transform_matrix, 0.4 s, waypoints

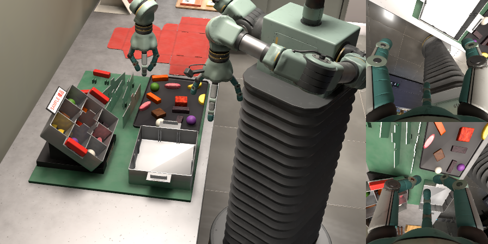R 361 -439 235, 0 1 -100, -28 96 1, 30, tips 0 -22 146, 20 12 147, -20 12 147. L 449 -59 321, 0 0 -100, 0 -100 0, 142, tips 0 82 147, 71 -41 147, -71 -41 147. Base. Camera 1588 746 1259, -63 -51 -59, -65 76 4
right matrix: -0.959 -0.282 0.005 0.361 -0.282 0.959 0.011 -0.439 -0.008 0.009 -1.000 0.235; gripper: 0.030; thumb: 0.000 -0.022 0.146; index: 0.020 0.012 0.147; middle: -0.020 0.012 0.147
left matrix: 1.000 0.001 -0.001 0.449 0.001 -1.000 0.002 -0.059 -0.001 -0.002 -1.000 0.321; gripper: 0.142; thumb: 0.000 0.082 0.147; index: 0.071 -0.041 0.147; middle: -0.071 -0.041 0.147
base: 0.000 0.000 0.000

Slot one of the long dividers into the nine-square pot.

right matrix: -0.879 -0.478 0.003 0.352 -0.478 0.879 0.004 -0.509 -0.005 0.002 -1.000 0.127; gripper: 0.029; index: 0.020 0.012 0.146; middle: -0.020 0.012 0.146
left matrix: 1.000 0.001 0.000 0.449 0.001 -1.000 0.001 -0.057 0.000 -0.001 -1.000 0.321
